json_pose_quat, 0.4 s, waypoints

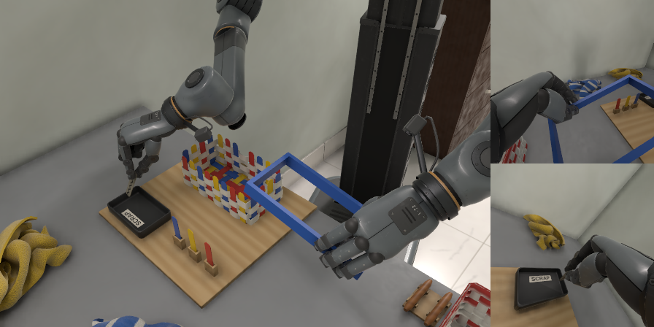R 673 -338 107, 22 -24 -95, 56 -76 32, 0, tips 16 38 123, 24 49 125, 6 45 63, -13 42 57. L 745 87 180, 2 -59 -81, -95 25 -21, 0, tips 17 -42 122, 25 -60 124, 6 -59 124, -13 -57 121. Camera 1142 182 657, -67 -38 -64, -46 89 -4
{"right": {"position": [0.673, -0.338, 0.107], "rotation": [0.151, 0.937, 0.308, 0.066], "gripper": 0.000, "thumb": [0.016, 0.038, 0.123], "index": [0.024, 0.049, 0.125], "middle": [0.006, 0.045, 0.063], "ring": [-0.013, 0.042, 0.057]}, "left": {"position": [0.745, 0.087, 0.180], "rotation": [0.170, 0.556, -0.772, 0.258], "gripper": 0.000, "thumb": [0.017, -0.042, 0.122], "index": [0.025, -0.060, 0.124], "middle": [0.006, -0.059, 0.124], "ring": [-0.013, -0.057, 0.121]}}

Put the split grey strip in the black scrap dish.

{"right": {"position": [0.690, -0.321, 0.072], "thumb": [0.018, 0.047, 0.120], "index": [0.023, 0.041, 0.121], "middle": [0.006, 0.045, 0.064]}, "left": {"position": [0.745, 0.088, 0.180], "thumb": [0.023, -0.078, 0.101], "index": [0.023, -0.033, 0.111], "middle": [0.006, -0.046, 0.118], "ring": [-0.014, -0.051, 0.119]}}
